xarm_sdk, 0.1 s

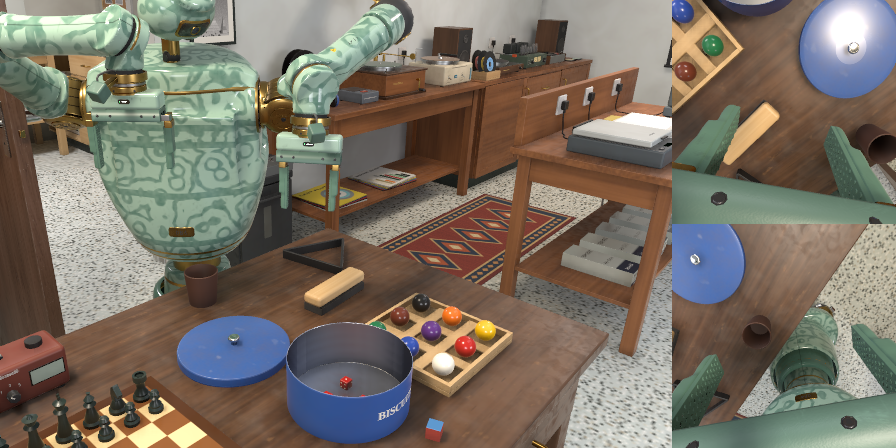R 444 -5 328, 0 0 -100, 0 -100 0, 110. L 461 295 258, 13 -3 -99, -13 -99 1, 73. Camera 1443 287 623, -92 5 -38, 5 100 2
right.set_servo_cartesian([444.3, -5.3, 327.6, 179.9, 0.0, 0.0])
right.set_gripper_position(850)
left.set_servo_cartesian([461.4, 294.9, 257.6, 179.3, -7.7, -7.4])
left.set_gripper_position(565)

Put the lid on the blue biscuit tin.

right.set_servo_cartesian([444.5, -5.8, 327.4, 180.0, 0.1, 0.0])
left.set_servo_cartesian([484.8, 259.0, 228.0, 179.0, -10.8, -9.9])
left.set_gripper_position(511)
